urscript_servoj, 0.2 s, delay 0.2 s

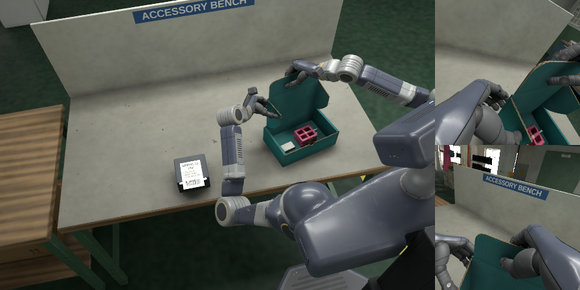R joints 23 82 -71 80 61 -50 50, 627 44 269, 13 51 -85, 93 23 28, 0, tips 16 42 124, 21 54 126, 3 52 125, -13 50 122, -27 51 109. L joints 37 49 -42 81 70 -71 38, 598 110 185, -9 -83 -56, -99 0 16, 52, tips 15 -9 124, 21 -77 126, 4 -77 125, -12 -78 122, -28 -79 110. Torso joints 544. Base. Camera -254 455 1172, 60 -9 -79, -23 -97 -6
servoj([0.4003, 1.4269, -1.2348, 1.4016, 1.0717, -0.8729, 0.8659]) # right
rq_move(255) # right
set_thumb([0.016, 0.042, 0.124]) # right
set_index([0.021, 0.054, 0.126]) # right
set_middle([0.003, 0.052, 0.125]) # right
set_ring([-0.013, 0.050, 0.122]) # right
set_little([-0.027, 0.051, 0.109]) # right
servoj([0.6377, 0.8581, -0.7295, 1.4118, 1.2181, -1.2372, 0.6591]) # left
rq_move(116) # left
set_thumb([0.015, -0.009, 0.124]) # left
set_index([0.021, -0.077, 0.126]) # left
set_middle([0.004, -0.077, 0.125]) # left
set_ring([-0.012, -0.078, 0.122]) # left
set_little([-0.028, -0.079, 0.110]) # left
set_torso([0.544])
set_base([0.000, 0.000, 0.0000])

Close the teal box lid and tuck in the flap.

servoj([0.3976, 1.4239, -1.2400, 1.4006, 1.0622, -0.8756, 0.8772]) # right
set_thumb([0.019, 0.077, 0.104]) # right
set_index([0.019, 0.030, 0.114]) # right
set_middle([0.004, 0.043, 0.120]) # right
set_ring([-0.011, 0.043, 0.118]) # right
set_little([-0.026, 0.049, 0.108]) # right
servoj([0.6273, 0.8535, -0.7326, 1.4211, 1.1948, -1.2153, 0.6762]) # left
rq_move(149) # left
set_thumb([0.015, -0.020, 0.125]) # left
set_index([0.021, -0.073, 0.125]) # left
set_middle([0.004, -0.072, 0.125]) # left
set_ring([-0.012, -0.072, 0.122]) # left
set_little([-0.028, -0.076, 0.110]) # left
set_base([0.000, 0.000, -0.0001])
